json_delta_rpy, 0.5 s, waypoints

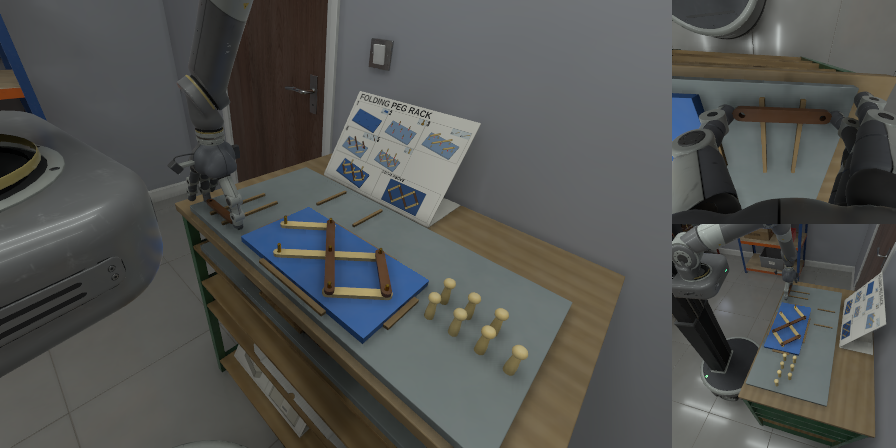R 480 330 50, 0 2 -100, 15 99 2, 130, tips 0 -79 176, 30 99 175, 0 74 178, -30 108 170. Base. Camera 67 -306 493, 69 46 -56, 59 -80 6

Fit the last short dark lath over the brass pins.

{"arm": {"position": {"x": 4.9, "y": -41.1, "z": 43.0}, "rotation": {"roll": 0.0, "pitch": -0.2, "yaw": -12.1}, "grip": 0.76, "thumb": {"thumb_x": 0.0, "thumb_y": 13.9, "thumb_z": 2.5}, "index": {"index_x": 0.0, "index_y": -5.1, "index_z": 1.3}, "middle": {"middle_x": 0.0, "middle_y": -21.9, "middle_z": 2.1}, "ring": {"ring_x": 0.0, "ring_y": -0.1, "ring_z": -0.4}}}
